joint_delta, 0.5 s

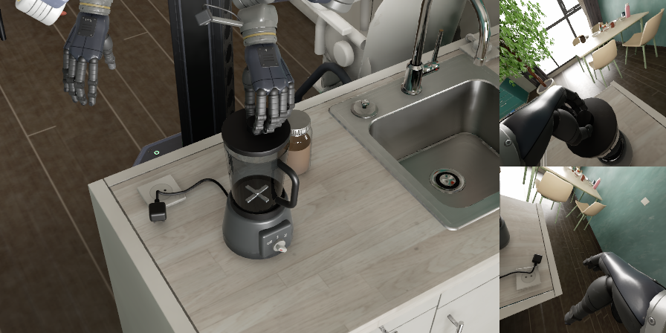R joints -4 70 -45 77 21 -103 47, 578 28 272, 0 0 -100, 100 0 0, 96, tips 15 -12 123, 21 106 124, 4 106 125, -13 107 122, -28 104 102. L joints 49 84 -64 75 45 -79 58, 657 371 308, 22 -7 -97, -79 -60 -13, 28, tips 15 -25 124, 22 -69 125, 4 -69 125, -12 -63 122, -28 -65 109. Torso joints 622. Camera 1639 635 1196, -69 -19 -70, -26 97 -1

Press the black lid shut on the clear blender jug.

R500501500500500499500500 L498491495495494508494485t501485496i499510497m500505498l500499500
